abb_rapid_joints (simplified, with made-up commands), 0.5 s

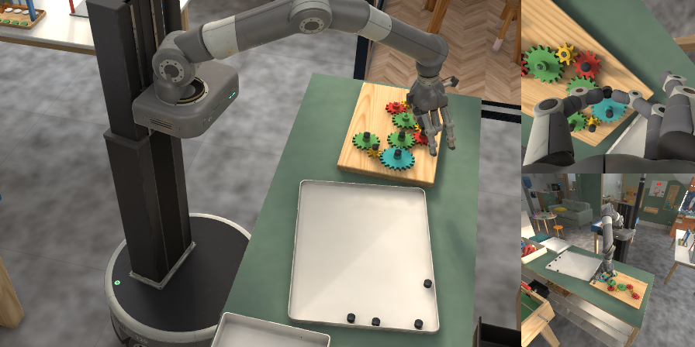R joints -15 57 28 70 -46 60 73, 680 360 109, 11 6 -99, 73 -68 4, 12, tips 0 -19 158, 30 95 176, 0 16 160, -30 95 176. Torso joints 796. Base. Camera 950 -1252 1350, -34 66 -67, 89 46 0
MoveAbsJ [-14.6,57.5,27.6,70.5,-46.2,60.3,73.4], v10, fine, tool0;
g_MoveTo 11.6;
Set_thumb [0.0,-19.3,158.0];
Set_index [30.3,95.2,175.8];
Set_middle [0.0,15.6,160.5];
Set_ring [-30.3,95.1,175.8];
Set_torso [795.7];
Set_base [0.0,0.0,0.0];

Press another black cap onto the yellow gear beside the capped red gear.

MoveAbsJ [-24.2,63.6,26.9,61.0,-47.1,63.3,71.8], v300, fine, tool0;
g_MoveTo 0.0;
Set_thumb [0.0,-14.4,155.8];
Set_index [30.3,95.3,175.7];
Set_middle [0.0,7.6,156.5];
Set_ring [-30.3,95.2,175.7];
Set_base [0.1,0.0,0.0];
